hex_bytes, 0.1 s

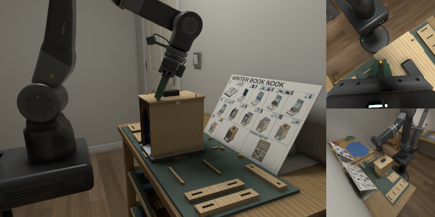R -17 132 714, -40 91 6, 15 0 99, 13. Base. Camera 377, -1 24 97, 100 3 0

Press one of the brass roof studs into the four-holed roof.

7F17F6824800800800FF6800800800
